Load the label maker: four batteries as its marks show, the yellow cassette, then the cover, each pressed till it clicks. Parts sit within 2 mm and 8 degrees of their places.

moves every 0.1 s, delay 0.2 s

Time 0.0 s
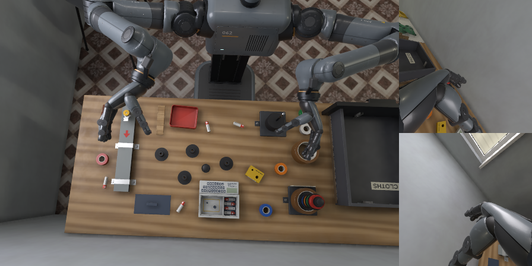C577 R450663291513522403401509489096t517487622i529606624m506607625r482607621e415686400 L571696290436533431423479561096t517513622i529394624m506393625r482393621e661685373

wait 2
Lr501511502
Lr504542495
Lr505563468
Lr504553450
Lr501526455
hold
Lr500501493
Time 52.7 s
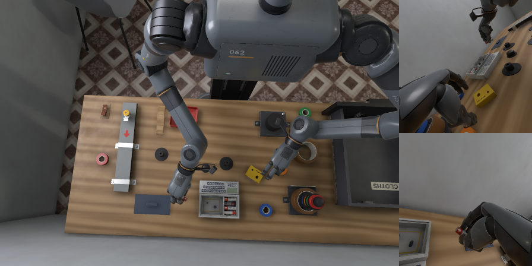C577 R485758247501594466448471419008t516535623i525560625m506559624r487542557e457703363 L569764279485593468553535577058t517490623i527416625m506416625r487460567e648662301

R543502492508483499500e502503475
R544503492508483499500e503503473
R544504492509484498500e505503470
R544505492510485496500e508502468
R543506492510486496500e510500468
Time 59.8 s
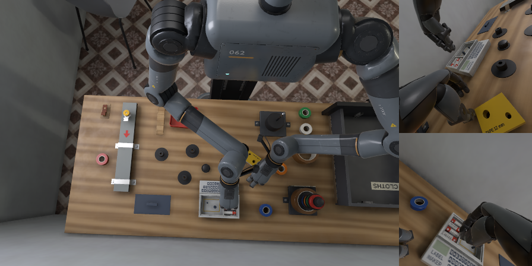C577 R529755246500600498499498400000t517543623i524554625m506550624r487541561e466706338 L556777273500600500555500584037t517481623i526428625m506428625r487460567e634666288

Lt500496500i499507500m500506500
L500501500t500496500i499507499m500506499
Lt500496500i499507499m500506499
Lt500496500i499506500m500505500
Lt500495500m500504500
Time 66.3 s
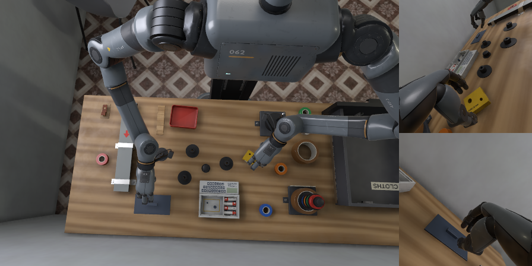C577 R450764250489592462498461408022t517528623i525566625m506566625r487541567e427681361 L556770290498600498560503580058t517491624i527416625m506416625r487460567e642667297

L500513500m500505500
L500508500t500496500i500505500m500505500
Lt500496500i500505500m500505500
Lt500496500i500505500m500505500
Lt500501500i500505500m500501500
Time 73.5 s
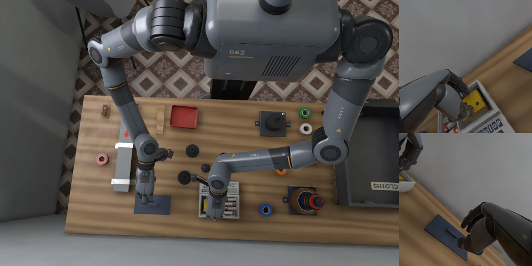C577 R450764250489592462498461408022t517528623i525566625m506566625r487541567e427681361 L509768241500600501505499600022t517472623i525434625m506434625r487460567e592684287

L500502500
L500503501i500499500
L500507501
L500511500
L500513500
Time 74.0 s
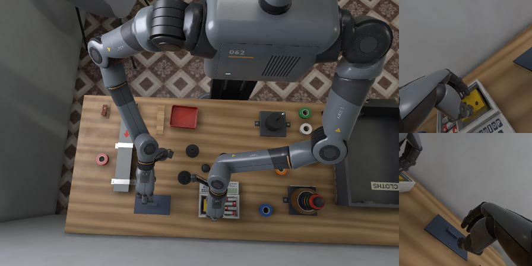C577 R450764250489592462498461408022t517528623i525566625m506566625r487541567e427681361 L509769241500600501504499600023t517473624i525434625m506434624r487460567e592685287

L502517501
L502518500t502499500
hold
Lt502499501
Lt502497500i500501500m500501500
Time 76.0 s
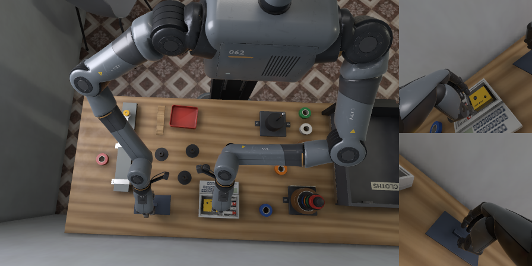C577 R451771241499600496498496400022t517528623i525566625m506566625r487541567e421672334 L514756247500600500505500600023t517473623i525434624m506434624r487460567e602681285

hold
R500501499501500500500
R500502498
R500503497502500499500
R500504498
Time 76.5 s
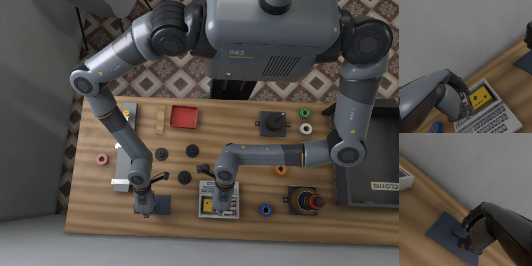C577 R451771240499600496498496400022t517528623i525566625m506566625r487541567e421672334 L514756247500600501505499600023t517473623i525434624m506434624r487460567e602681285

R500503497502500500500
R500504498502500500500t500502500i500497500m500497500
R500507499t500504500i500495500m500495500
R500510500t500504500m500495500
R500508501t500504500i500495500m500495500
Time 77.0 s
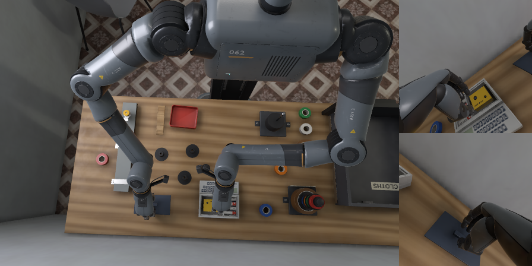C577 R451773239500600500498500400021t517528623i525566625m506566625r487541567e421672331 L514756247500600501505499600023t517473623i525434624m506434624r487460567e602681285

R500503500t500504500i500495500m500495500
Ri500495500m500495500
Rt500499500i499494500m500495500
Rt500505499i500497499m500498499
Rt502515495i500494497m500494496r500500498
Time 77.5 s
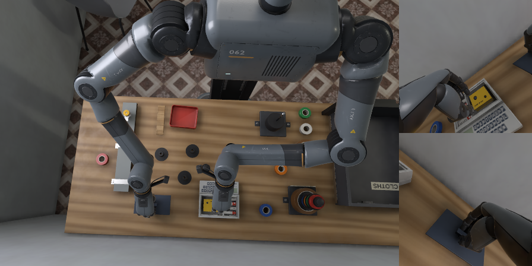C577 R451776239500600500498500400010t517533624i525559625m506559625r487541567e423674330 L514756247500600501505499600023t517473623i525434624m506434624r487460567e602681285

Rt503526490i499491495m500491494r500500497
Rt503526489i499489495m500489494
R501498500i499487495r500500497 L502500501499500501500
R505487500497500500500t503523491r500500497 L512498503494500503500
R510476501493500500500 L523497505488501506500
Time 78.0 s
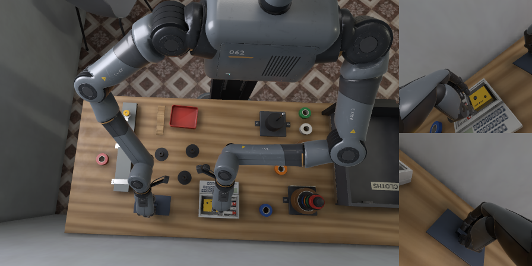C577 R451776239500600500498500400006t517535623i524558624m506557624r487541564e423674331 L514756247500600501505499600023t517473623i525434624m506434624r487460567e602682285

R519472502489500500500r500500497 L530497508485501508500
R527473502484499500500 L533496510484502509500e538499515
R534476502482499499500 L535496510483502508500e538496515
R538481502483500499500r500501497e518527528 L538496510483502507500e537494517
R544485501485501500500e522527520 L543495511484502506500e539490518
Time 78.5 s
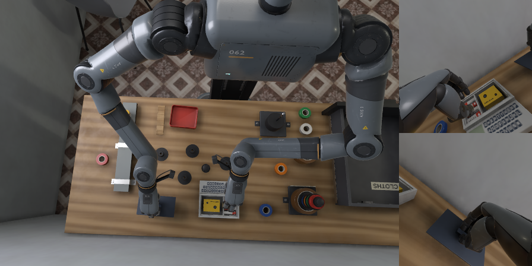C577 R458765239500599484499484401006t517535623i524558624m506557624r487541560e422676340 L526754249489597480505520598023t517473623i525434624m506434624r487460567e617682290

R549489501488500500500e524526511 L549494511486503504500e539484518
R553493500e523523500 L553494511492503500500e538478516
R553496499r500501499e522519490 L553494510498502496500e536472514
R552498497505500500500e521516480 L547495507503501493500e530471511
R551501497511500500500e521514473 L538496506506500492500e523473508
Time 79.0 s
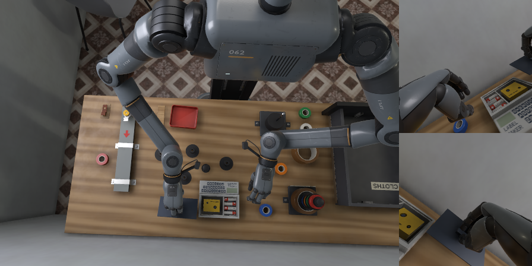C577 R482757239501592461498461408006t517535623i524558624m506557624r487542557e433689348 L549750254480588457506545589023t517473623i525434624m506434624r487460567e638675299

R549503497515500500500e523512468 L526497504506500493500
R545504497517500500500e525510467 L515499502504500496500
R540505497517500500500e525507468
R533506498516500500500 L501500500
R523504499512499500500
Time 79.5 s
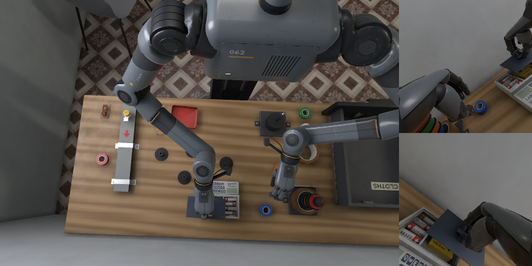C577 R509757238500598480498480402006t517535623i524558624m506557624r486543556e445697334 L568749257490593464512537592023t517473623i525434624m506434624r487460567e649662303

R512503499507499500500
R505501499503500500500
hold
hold
R500500500
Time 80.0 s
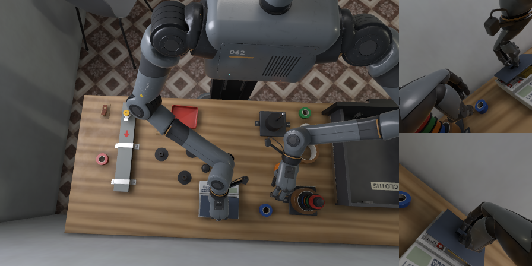C577 R520760237500600499499499400006t517535623i524558624m506557624r486543556e454698324 L568749257490593464512537592023t517473623i525434624m506434624r487460567e649662303

hold
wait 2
R499504501496499498500
R499508502492498496500
R499509503491497496500
R500507502493498496500
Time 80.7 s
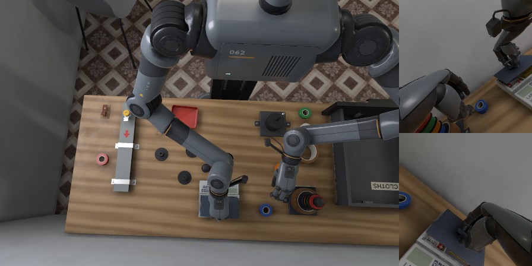C577 R520761237502600495500495400006t517535623i524558624m506557624r486543556e454699325 L568749257490593464512537592023t517473623i525434624m506434624r487460567e649662303

R500507502
R500506501
R499503500
R497501500
R498502500500500503500
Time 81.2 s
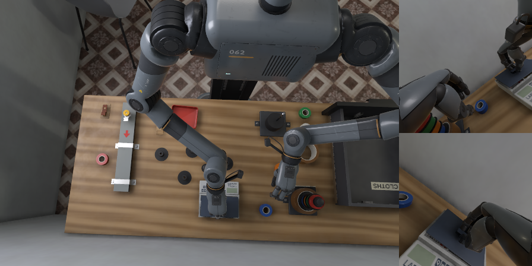C577 R520765238506599487502487401006t517535623i524558624m506557624r486543556e453700330 L568749257490593464512537592023t517473623i525434624m506434624r487460567e649662303

R500503500500500505500
R500503502500500504500
R500502504
R500503503503500500500
R500503500505500500500
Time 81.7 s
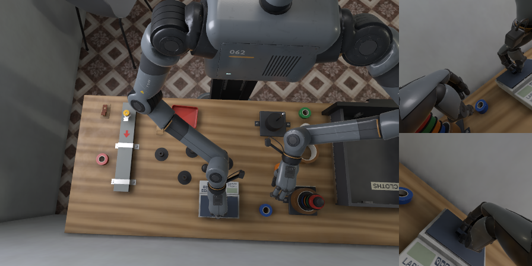C577 R520765238502599487502487401006t517535623i525558625m506558624r486543556e454700330 L568749257490593464512537592023t517473623i525434624m506434624r487460567e649662303

R500503499506500500500
R500504498506500500500
R500507499
R500511500
R499515500
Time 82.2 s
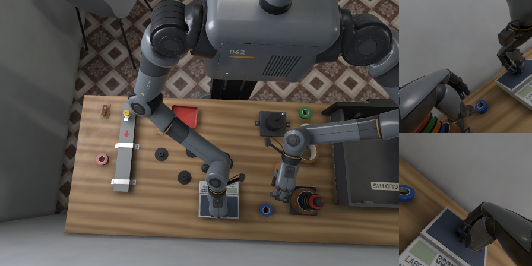C577 R520766238502600496502496400006t517535623i525558625m506558624r486543556e454699327 L568748257490593464512537592023t517473623i525434624m506434624r487460567e649662303

R499518500e503501498
R499519500
hold
hold
R498512500
